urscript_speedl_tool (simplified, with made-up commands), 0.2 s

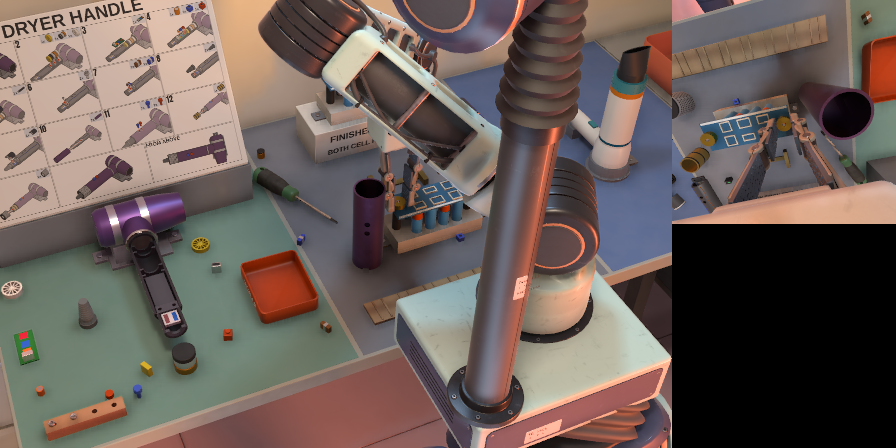R 102 1026 1163, 0 100 -1, -90 0 -43, 23. Base. Camera 1125, 0 68 73, 100 0 0

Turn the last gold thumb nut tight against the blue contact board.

speedl(in_tool([0.000, 0.000, 0.000, 0.00, 0.00, 0.00]), a=5)
rq_move(255)
set_base([0.000, 0.000, 0.00])
